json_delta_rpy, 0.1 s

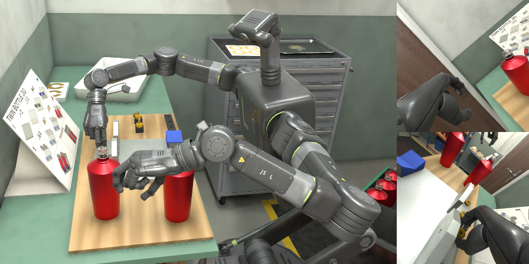R 597 -123 71, 0 0 -100, 5 100 1, 20, tips 14 27 124, 23 62 125, 6 62 125, -10 43 56, -22 41 51. L 512 397 238, 42 -8 -91, -89 15 -42, 40, tips 15 -19 124, 24 -75 126, 7 -74 125, -10 -40 66, -21 -39 59. Base. Camera 536 1123 762, -19 -87 -46, -98 19 5

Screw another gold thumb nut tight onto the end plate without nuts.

{"right": {"position": {"x": -0.8, "y": 0.3, "z": -2.7}, "grip": 0.05}}
